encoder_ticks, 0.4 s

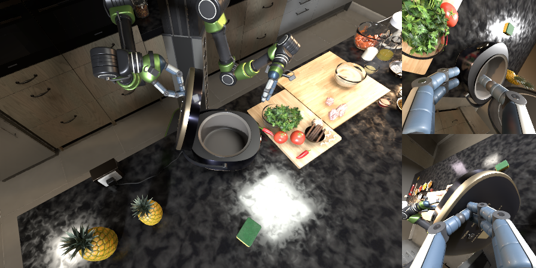R joints -25 56 88 85 -102 107, 550 211 463, 4 73 -68, 76 -47 -46, 0, tips 0 -2 144, 12 5 146, -12 5 146. L joints 78 10 131 84 -105 140, 331 510 243, 55 -17 -82, 79 -23 57, 34, tips 0 26 146, 12 -25 146, -12 -25 146. Torso joints 683. Camera 991 412 967, -49 -17 -86, -23 97 -6
1768,2685,3054,3013,884,3269,0,0,-2,144,12,5,146,-12,5,146,2940,2166,3536,3008,857,3641,34,0,26,146,12,-25,146,-12,-25,146,683

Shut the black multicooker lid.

1654,2716,2937,2908,953,3220,0,0,5,141,12,-1,143,-12,-1,143,2939,2166,3537,3008,857,3642,35,0,26,146,12,-25,146,-12,-25,146,683
